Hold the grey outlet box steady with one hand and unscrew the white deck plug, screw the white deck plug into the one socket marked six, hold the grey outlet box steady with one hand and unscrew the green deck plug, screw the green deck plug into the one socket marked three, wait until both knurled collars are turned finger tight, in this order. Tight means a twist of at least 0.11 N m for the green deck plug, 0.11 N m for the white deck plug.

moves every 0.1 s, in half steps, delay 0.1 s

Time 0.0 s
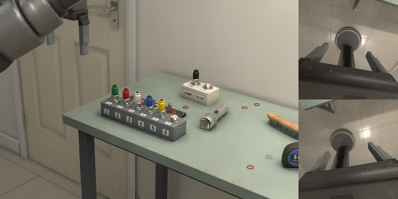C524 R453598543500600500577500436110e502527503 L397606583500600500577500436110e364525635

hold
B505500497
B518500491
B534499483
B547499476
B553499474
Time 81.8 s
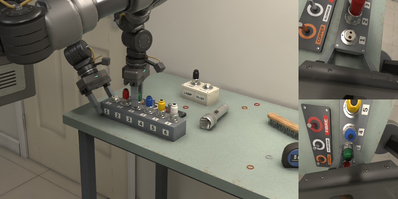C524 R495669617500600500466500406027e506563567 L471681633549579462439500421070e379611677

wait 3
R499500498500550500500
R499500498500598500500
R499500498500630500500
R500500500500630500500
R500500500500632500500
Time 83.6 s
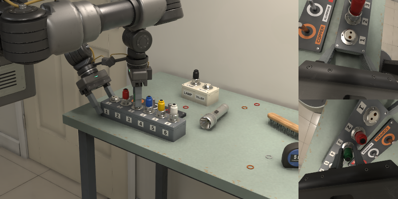C524 R495669616500600500495500600027e511575563 L470681633549579462438500421070e379611677

R498500501500634500500e500498500 Le500500500
R498500501500634500500e502506499
R498500501500632500500e500500500
R498500501500632500500e500502500
R498500501502632499500e501502497
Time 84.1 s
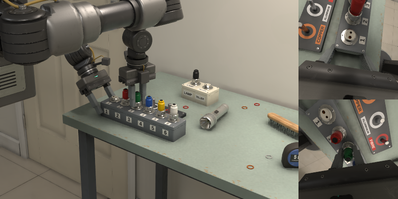C524 R495669616500600500592500539027e511575563 L470681633549579462438500421070e379611677

R501500502502632499500e502500499
R500500500500626500514e500500500
R500500500500588500509
R500500500500534500500
R500500500500462500500
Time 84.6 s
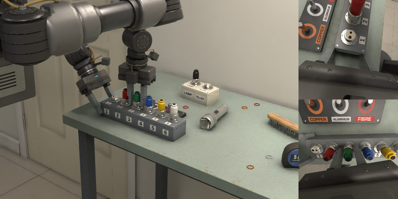C524 R494669617500600500588500452040e511576563 L470681633549579462439500421070e379611677

R501500497500406500500
R500498500500374500500e491466508
R500498500500366500500
R500500500500366500500
R499502498500368500500e488466508
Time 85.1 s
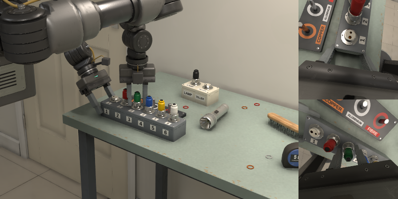C524 R495669617500600500598500519036e510571565 L470681633549579462439500421070e379611677

R502500499500366500500
R500498500500366500500
R500498500500368500500e492484506
R500498500500366500500e498496501
R502500499500368500500
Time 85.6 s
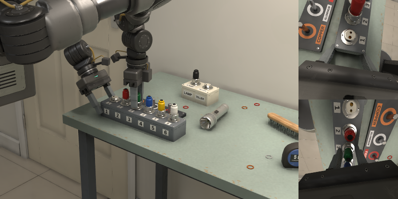C524 R494669617500600500525500597036e507564567 L470681633549579462439500421070e379611677

R502500499500368500500e500500500
R500500500500368500500e502502499
R497500499500366500500e503504498
R500500500500366500500e500500500
R500500500500366500500e502504499
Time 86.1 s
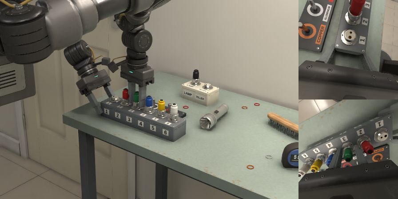C524 R495669617500600500425500566036e507564567 L470681633549579462439500421070e379611677

R500500500500366500500e502504499
R500500500500366500500
R500498500500368500500e498496501
R500498500500368500500e500500500
R501500497500366500500e503504498
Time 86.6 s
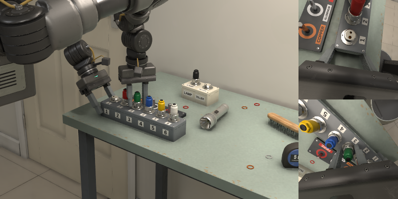C524 R494669617501600500413501451036e506564567 L470681633549579462439500421070e379611677

R502500499500374500464e503506498
R500500500500418500500
R500500500498464501500
R500500500498492501500
hold
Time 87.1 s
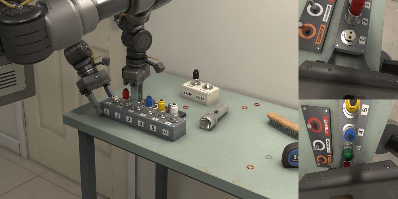C524 R495669617500600500466500406027e507564567 L470681633549579462439500421070e379611677

R499500498500500500500
hold
hold
R500500500500550500500
R500500500500600500500
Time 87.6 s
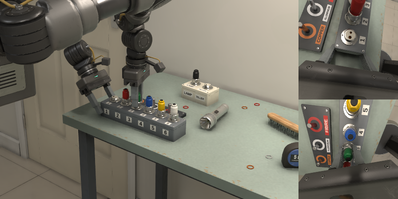C524 R495669617500600500466500406027e507564567 L470681633549579462439500421070e379611677

R500500500500630500500
R500500500501632502500
R500500500501630502500
R500500500500632500500
R500502500500632500500
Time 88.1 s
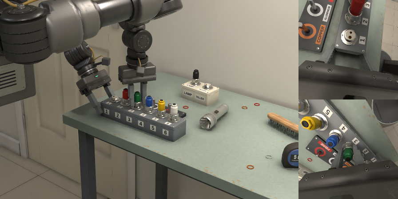C524 R495669617500600500403500475027e510572564 L471681633549579462439500421070e379611677

R500500500500634500500e505518497
R500500500500634500500e502508499
R500500500500632500500e501496502
R500500500500632500500e500500500
R500500500500632500500e500500500
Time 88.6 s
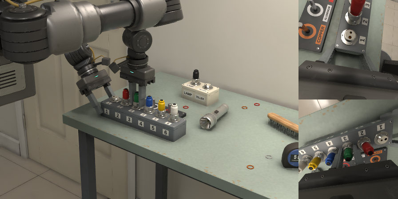C524 R495669617500600500443500582027e511576563 L471681633549579462439500421070e379611677

R500500500500632500500e500500500
R500500500500632500500e500500500
R500500500500632500500e500500500
R500500500500632500500e500500500 Le501498502
R500502500500634500500e500500500
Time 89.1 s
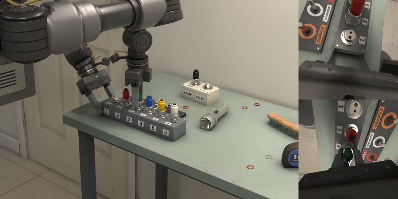C524 R495669617500600500538500592027e511576563 L471681633549579462439500421070e379611677

R500502500500634500500e500496500 Le501498502
R500502500500634500500e500500500
R500502500500632500500e498498501 Le503496501
R500502500500634500500
R500502500500624500514e504514499
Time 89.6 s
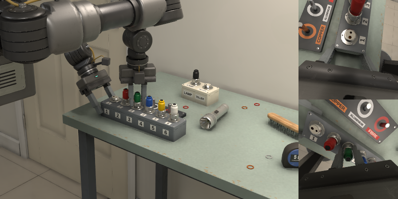C524 R495669617500600500600500506027e511575563 L471681633549579462439500421070e379610677

R500500500500586500509
R500500500500534500500
R500500500500462500500
R500500500500406500500
R500500500500374500500
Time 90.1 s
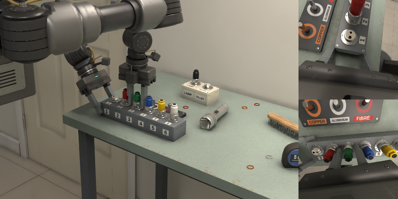C524 R495669617500600500590500456036e511577563 L470681633549579462439500421070e379610677

R500500500500366500500e491466508
R500500500500368500500
R500498500500366500500
R500498500500366500500
R500498500500366500500e485464510
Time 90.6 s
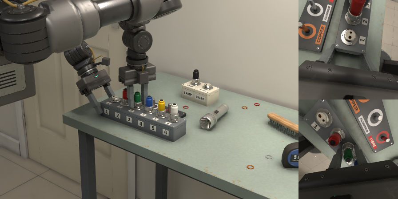C524 R495669617500600500580500559036e509570565 L470681633549579462439500421070e379610677

R499500498500366500500
R500500500500368500500e490480507
R500500500500368500500e498496501
R500498500500366500500e502500499
R502500499500366500500e500500500
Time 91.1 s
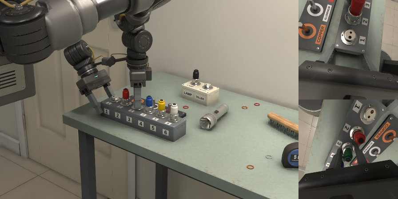C524 R495669617500600500471500596036e507565567 L470681633549579462439500421070e379610677

R500500500500366500500e502502499
R500500500500368500500e502504499
R500498500501366502500e500500500
R500500500500366500500e500500500
R500500500500368500500e498498501
